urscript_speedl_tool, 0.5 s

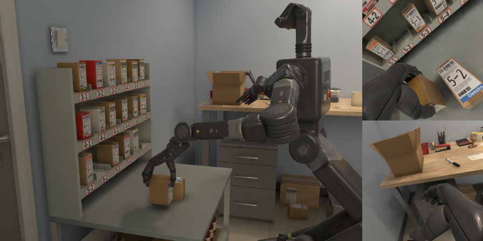R 358 275 1999, -66 64 40, 52 0 86, 75, tips 15 2 124, 21 92 125, 4 92 125, -13 92 122, -27 90 109. L -74 447 1118, 0 100 0, 95 0 -30, 65, tips 16 -6 125, 21 -86 126, 4 -86 125, -13 -86 122, -27 -83 109. Base. Camera 1237, 0 19 98, 100 1 0

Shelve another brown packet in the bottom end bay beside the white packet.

speedl(in_tool([0.000, 0.000, 0.000, 0.00, 0.00, 0.00]), a=5) # right
rq_move(55) # right
set_thumb([0.000, 0.000, 0.000]) # right
set_index([0.000, 0.000, 0.000]) # right
set_middle([0.000, 0.000, 0.000]) # right
set_ring([0.000, 0.000, 0.000]) # right
set_little([0.000, 0.000, 0.000]) # right
speedl(in_tool([-0.042, 0.021, -0.016, 0.01, 0.01, -0.65]), a=5) # left
rq_move(123) # left
set_thumb([0.000, 0.000, 0.000]) # left
set_index([0.000, 0.000, 0.000]) # left
set_middle([0.000, 0.000, 0.000]) # left
set_ring([0.000, 0.000, 0.000]) # left
set_little([0.000, 0.000, 0.000]) # left
set_base([0.000, 0.000, 0.000])
